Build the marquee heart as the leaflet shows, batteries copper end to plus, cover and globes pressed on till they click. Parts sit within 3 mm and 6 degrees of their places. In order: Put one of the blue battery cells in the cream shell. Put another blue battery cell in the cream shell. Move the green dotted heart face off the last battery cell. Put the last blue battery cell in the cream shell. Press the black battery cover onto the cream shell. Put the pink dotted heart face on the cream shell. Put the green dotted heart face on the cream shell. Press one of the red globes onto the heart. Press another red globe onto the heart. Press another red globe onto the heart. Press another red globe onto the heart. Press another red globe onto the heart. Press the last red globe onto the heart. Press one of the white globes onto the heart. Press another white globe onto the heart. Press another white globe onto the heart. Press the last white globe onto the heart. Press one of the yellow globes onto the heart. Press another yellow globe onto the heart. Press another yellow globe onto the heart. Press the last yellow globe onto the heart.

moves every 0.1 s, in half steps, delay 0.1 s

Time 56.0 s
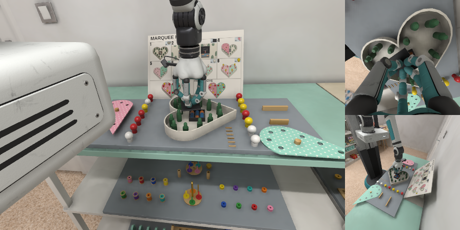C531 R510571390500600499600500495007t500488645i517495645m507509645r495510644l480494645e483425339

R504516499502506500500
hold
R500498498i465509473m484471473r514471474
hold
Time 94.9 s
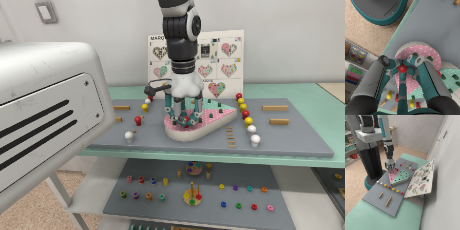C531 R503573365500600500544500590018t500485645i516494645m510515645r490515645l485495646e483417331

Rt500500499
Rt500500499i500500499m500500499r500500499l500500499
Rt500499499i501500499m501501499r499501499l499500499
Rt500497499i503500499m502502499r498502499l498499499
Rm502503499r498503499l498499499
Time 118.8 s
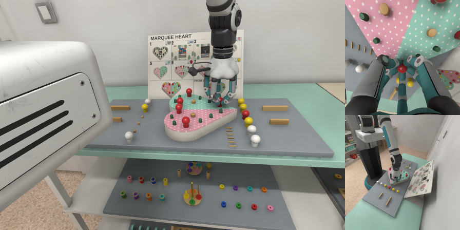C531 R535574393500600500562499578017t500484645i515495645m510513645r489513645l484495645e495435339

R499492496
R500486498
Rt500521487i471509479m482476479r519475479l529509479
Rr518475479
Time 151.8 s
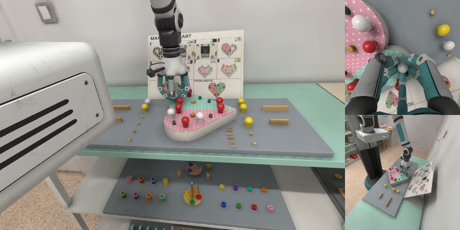C531 R495573407500600500514500599026t500479645i519494645m513517645r487517645l480494645e474430347

R500466498t500499500
R483454507500510500500i501500500
R451460521500526500500t500498501i502499501m501501501r499501501l498499501
R424474533500538500500i503499501m501502501r499501501
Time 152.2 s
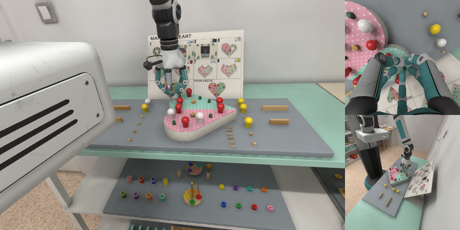C531 R493567408500600500520500598028t500478645i520494645m513518645r486518645l479494645e473426345

R415488539500542500500t500498501r499502501l498499501
R417502539500542500500i502499501
R420516536500542502500
R434530530500536502500t500499500m501501500
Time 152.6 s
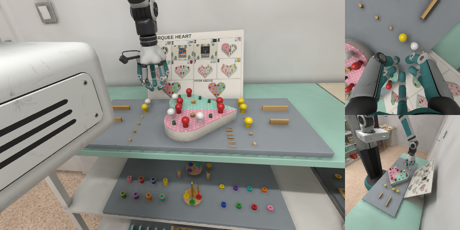C531 R477565416501600500545500589031t500477646i523493646m514519646r485519646l478493646e463427348

R454542519500524502500
R475542510500512502500
R492530503
R500518498502502500500
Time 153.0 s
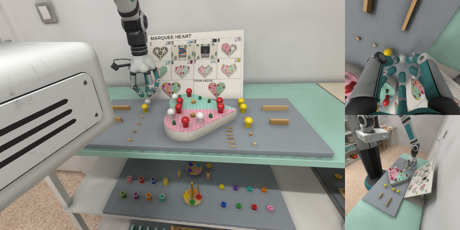C531 R466574421500600499562501579033t500476646i523492647m514520646r485520646l477493646e458434353

hold
R499500496
hold
hold
R502514498
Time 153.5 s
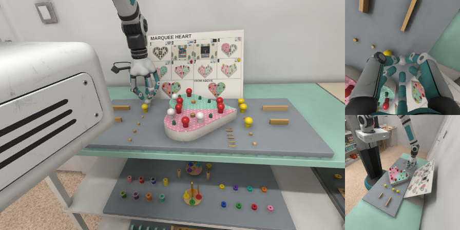C531 R466576421500600500562500578033t500476646i523492647m514520646r485520646l477493646e458436354

R502532498
R502532498
R500520498t500501500i499501500m500499500r501499500l501500500
R500508498t500504500i495502500m498496500r503496500l504501500
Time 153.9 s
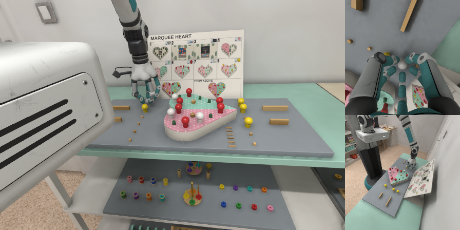C531 R466580421500600500562500578033t500476646i523492647m514520646r485520646l477493646e458439356

Rt500508500i492503500m496494500r505494500l507502500
R502502498t500509500i495501500m494492500
R502502498t500504500i495501500m497497500r503496500l504501500
R502502498t500500499i498500499m499499499r501498499l501500499
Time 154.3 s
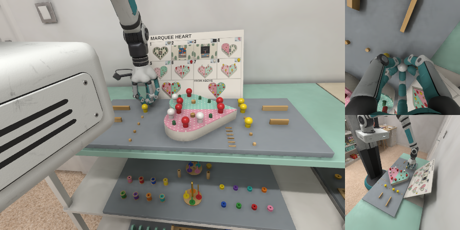C531 R466583421500600500562500578022t500482647i518494647m512516647r488516647l482494647e458441357

R502504498t500511493i483505490m490488490r510486490l515505491
Rt500521487i471510479m482476480r518476479l528509480
R499500496t500528481i464512469m478470471r523470470l536512470
Ri465512470l535511471
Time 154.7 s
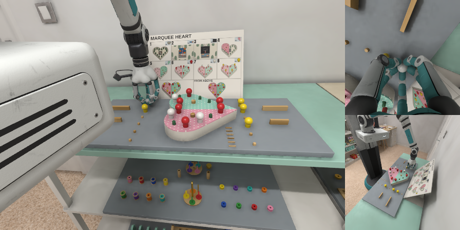C531 R466583421500600500562500578019t500483646i516495646m511514645r489514646l483495646e459441357

R502498498t500526482m479472472
Ri466511471l535509472
Rt500525482
hold
hold
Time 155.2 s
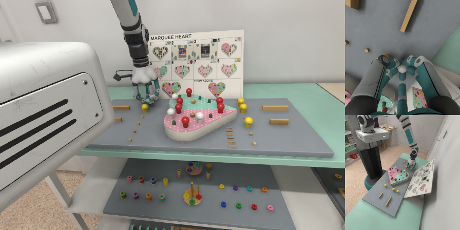C531 R466583421500600500562500578018t500484645i515495645m511513645r490514646l484496645e459441357

R502468498
R508436497
R529416492500498500500
R552414484
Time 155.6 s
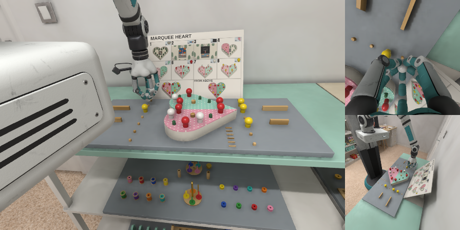C531 R467575421500600500562500579018t500484645i515495645m511513645r490514646l484496645e459436355

R580432480500498500500
R598458479500498500500
R610480476498498500500
R612490475500496500500
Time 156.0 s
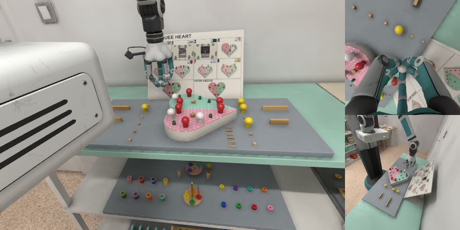C531 R485563417500600500561500580018t500484645i515495645m511513645r490514646l484496645e466427348

R611498473500496500500m478473472r522470470l535508471
R609500474
R602502477500498498500
R588506479500496498500
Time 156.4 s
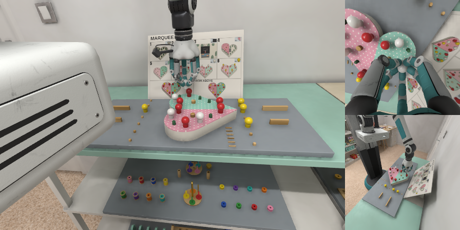C531 R506562413499600500559500581018t500484645i515495645m510514645r489514646l484495645e478428345

R557512488
R529516492
R509510495
hold
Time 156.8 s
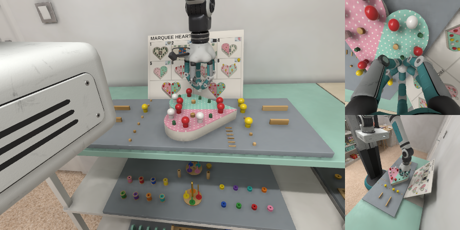C531 R520565410500600500557500582018t500484645i515495645m510514645r489514646l484495645e485432344

hold
R498516500
R498534500
R498540498
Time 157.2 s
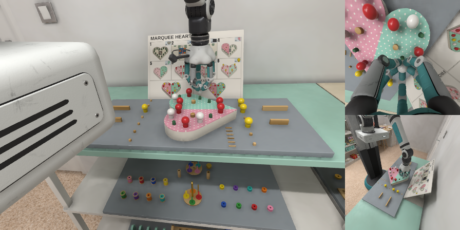C531 R519568410500600500558500582018t500484645i515495645m510514645r489514646l484495645e485433345

R500534498
R500530498
R502524498
R500524498i466511471m479472473r522471471l535511472
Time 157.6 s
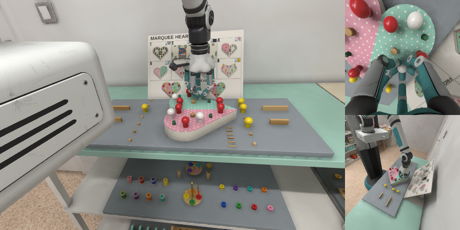C531 R519574410500600500558500582017t500484645i515495645m510513645r489513645l484495645e486438347

R500522498
R500512498
R500500498
R500494498
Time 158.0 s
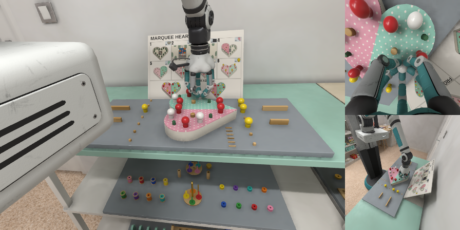C531 R519574410500600500558500582017t500484645i515495645m510513645r489514645l484495645e486438347

R500488498
hold
hold
hold
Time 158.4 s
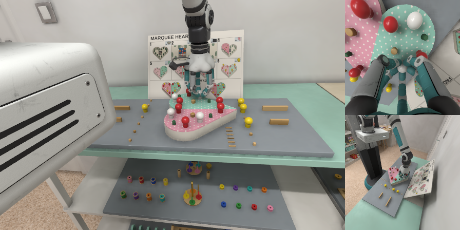C531 R519573410500600500558500582018t500484645i515495645m510513645r489514645l484495645e486437347

hold
hold
R502498500t500520488i473509480m483477481r518477480l528508480
R502502500t500507497i490503495m494492495r507491495l511503495
Rt500499500i499500500m499500500r500499500l500500501
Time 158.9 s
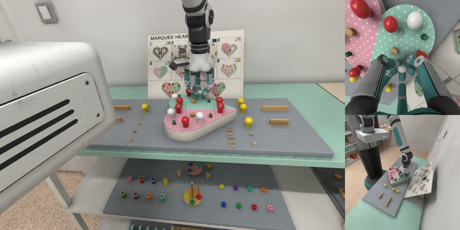C531 R519573410500600500558500582018t500484645i515495645m511513645r489514645l484495645e486437347

Ri500500499m500501500r500501500l499500500
Rt500500499i500500499r500500499
Rt500500499i500500499m500500499r500500499l500500499
Rt500498499i502500499m501502499r499502499l498500499
hold
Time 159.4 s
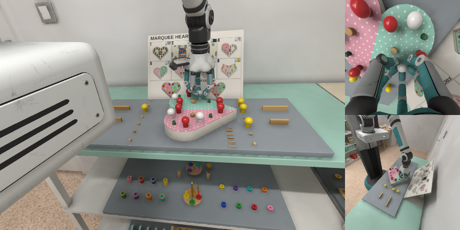C531 R519573410500600500558500582023t500481646i518494646m512515646r488515646l481494646e486437347

R501494496t500500499i501500499m500501499l499500499
R503474495t500499500i501500500m501501500r499501500l499500500
R512454496i503499501m501501501r499501501l498499501
R546454495500502500500t500498501m501502501r499502501
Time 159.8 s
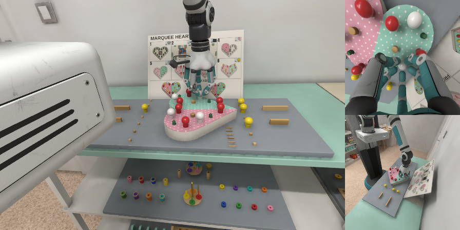C531 R520570410500600500558500582026t500479645i519494645m513516645r487517645l480494645e486436346

R584470494500504500500t500497501i503499501m501502501l498499501
R604486493500504500500i502499501m501502501
R606496494500504500500t500498501m501502501
R604506493500504500500i501500501
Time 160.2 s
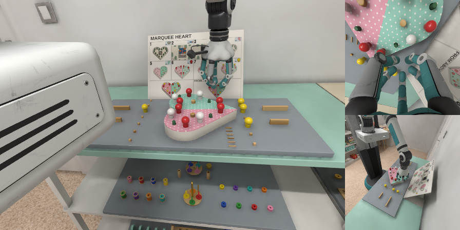C531 R537564409500600500559500580030t500476646i522493646m514518646r486519646l478493646e492437343

R600518493500504500500i501500500r500501500l499499500
R578536494
R554546496
R528542496502502498500
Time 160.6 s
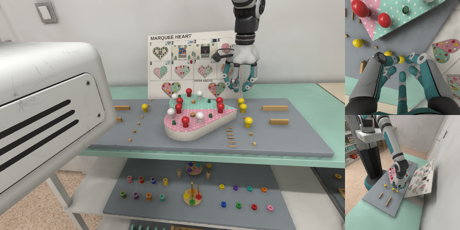C531 R556570408499600500561501579032t500476647i523493646m514519646r486519646l477493646e502449342

R508528497
R500512498
R498504498500500500500
hold
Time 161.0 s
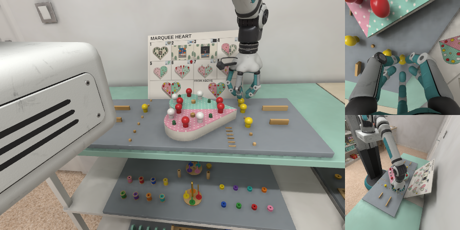C531 R559576408500600500562500578032t500476647i523492646m514519646r486519646l477493646e504456343

hold
R500514498
R500532498
R500532498
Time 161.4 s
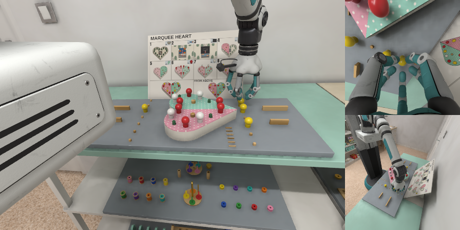C531 R559578408500600500562500578032t500476647i523492646m514519646r486519646l477493646e504457343

R500520500t500502500i499500500m499499500r500499500l501500500
R500508498t500505500i496501500m497496500r502496500l504501500
R498504498t500506500i492503500m495494500r504494500l508502500
R500502498t500505500i496502500m497496500l507502500
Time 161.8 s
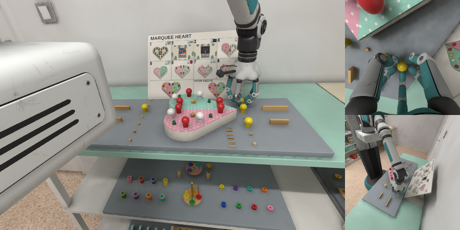C531 R559583408500600500562500578027t500479647i521493646m513518647r487518646l479493646e505461344

R500502498t500505500i495502500m497496500
R500502498t500501499i498500499m499498499r501499499l501501499
Rt500512494i484505491m490486491r510487491l515505491
Rt500521486i471509479m482475478r518476479l529510479
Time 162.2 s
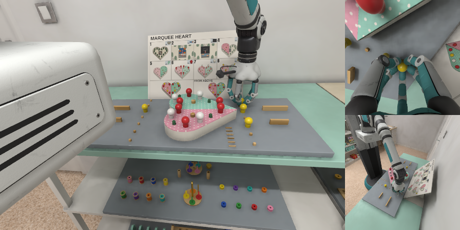C531 R559583408500600500562500578022t500481647i518494647m511515647r489515647l482494647e505462344

Rt500528480i464512470m477469469r522470470l536512470
hold
Rl535511471
Rt500526482r522471472l535510471
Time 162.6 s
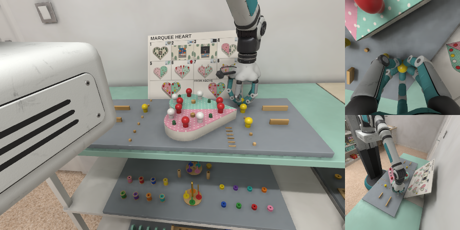C531 R559583408500600500562500578018t500484645i516495645m510513646r490514645l484495645e505462344

Ri466510471
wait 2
R498474498
R495446497500498500500
R485422494500494500500
R468416491500488500500
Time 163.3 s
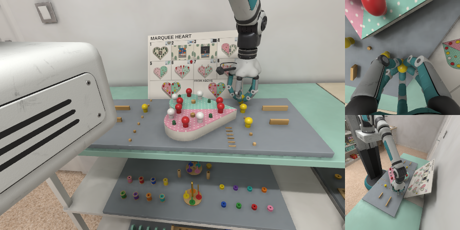C531 R559578408500600500562500579018t500484645i516495645m510513646r490514645l484495645e504458343

R444426488500480500500
R423448483500472500500
R410472481500466500500
R406490480498464500500
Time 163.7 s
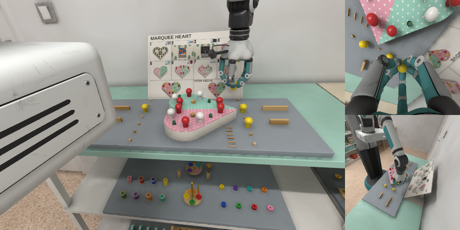C531 R547563406500600501550499587018t500484645i516495645m510513646r490514645l484495645e498439340

R414502482498468500500
R431508486500474502500
R458512488500484502500i466510472m477471470
R481514493500492502500
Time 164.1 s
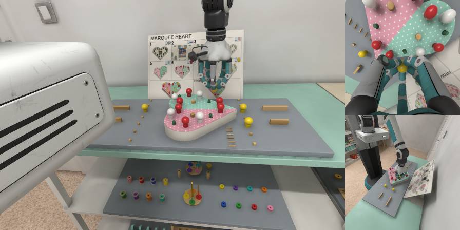C531 R531563403501600500530500595018t500484645i516495645m510513646r490514645l484495645e489430340

R493510497
hold
hold
hold
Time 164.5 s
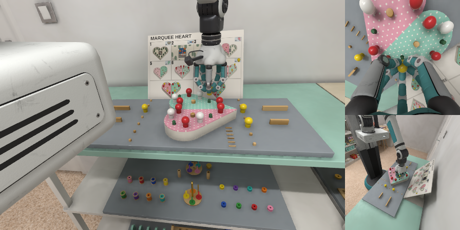C531 R527566402500600500525500597018t500484645i515495645m510513646r490514645l484495645e489430340

R502516498
R500534498
R500540498
R500534498
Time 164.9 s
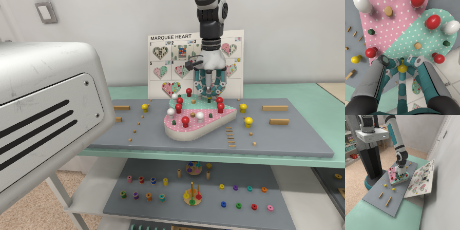C531 R527570402499600500525500597018t500484645i515495645m510513646r490514645l484495645e490433342

R500528498
R500524498
R500524498
hold
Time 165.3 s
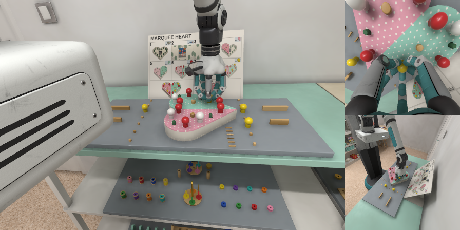C531 R527574402500600500525500597017t500483645i515495645m510513645r490513645l484495645e490436343

R500512498
R500500498
R500494498
R500488498
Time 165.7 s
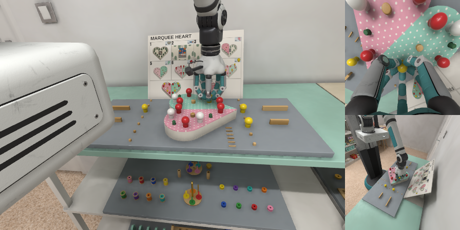C531 R527573402500600500524500597017t500483646i515495645m510513645r490513645l484495645e490436343

R500488498502500500500
Ri466511471m478471471l535511471
hold
hold
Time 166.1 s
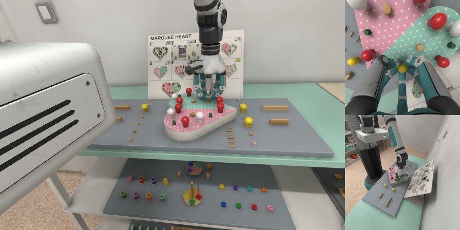C531 R527573402500600500524500597017t500483646i516495645m510513645r490514645l484495645e490435343

R502498498t500520487i472509480m482476480r517477480l528509480
R502502498t500507496i490503494m493491494r506491494l510503494
Rt500499500i500500501m500499500r500500501l500499500
R500498498i501500500m500501500r500501500
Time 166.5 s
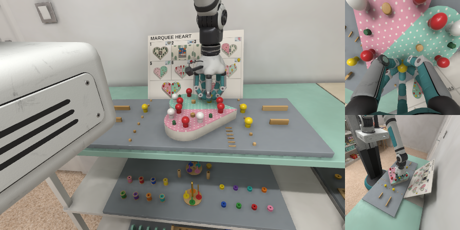C531 R527573402500600500524500597019t500482646i516495646m511514646r489514646l483495646e490435343

Rl500500499
Rt500500499i500500499m500500499r500500499l500500499
Rt500498499i502500499m501502499r499502499l498500499
Rl497499499
R500494498i501500499m501501499l498500499
R503472495t500498500i502499500m501502500r499501500l496499500
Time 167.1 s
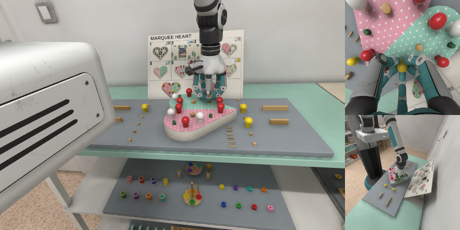C531 R527573402500600500524500597025t500479645i519494646m512516646r488516645l481495645e490435343

R515450494t500499500m501501500
R553454488t500498501i503499501m501502501r499501501l498499501
R588474483m501502501r499502501l499499501
R608494480t500498501i502499501m501502501l499499501
